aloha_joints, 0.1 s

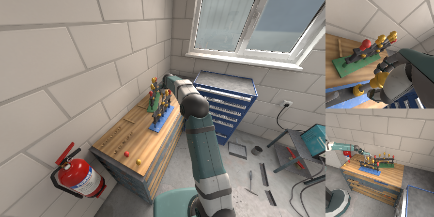R joints -9 42 64 33 -5, 782 124 273, 8 -5 -100, 97 23 7, 35, tips 14 19 124, 24 69 125, 5 70 126. Torso joints 651. Base. Head -3 41. Camera 24 168 781, 76 -4 -65, -6 -100 0
[-0.153, 0.729, 1.113, 0.583, -0.095, 0.37, 0.014, 0.019, 0.124, 0.024, 0.069, 0.125, 0.005, 0.070, 0.126, 0.651, 0.000, 0.000, 0.000, -0.059, 0.711]

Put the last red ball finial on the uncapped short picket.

[-0.154, 0.729, 1.112, 0.583, -0.095, 0.48, 0.014, 0.016, 0.124, 0.024, 0.078, 0.125, 0.006, 0.078, 0.125, 0.651, 0.000, 0.000, 0.000, -0.058, 0.712]
